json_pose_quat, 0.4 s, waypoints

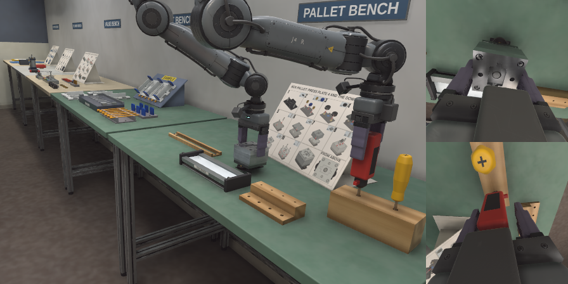R 401 -388 184, 0 0 -100, -100 -9 0, 64. L 399 -10 80, -1 0 -100, 1 -100 0, 80. Base. Camera -308 -766 408, 56 77 -29, 81 -58 4
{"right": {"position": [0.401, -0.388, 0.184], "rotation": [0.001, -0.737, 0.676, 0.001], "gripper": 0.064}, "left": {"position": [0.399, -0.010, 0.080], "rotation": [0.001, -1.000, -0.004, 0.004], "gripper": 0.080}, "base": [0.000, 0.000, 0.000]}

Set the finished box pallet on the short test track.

{"right": {"position": [0.403, -0.389, 0.250], "rotation": [0.002, -0.737, 0.676, 0.001]}, "left": {"position": [0.384, -0.006, 0.115], "rotation": [0.002, -0.993, -0.114, 0.001], "gripper": 0.070}}
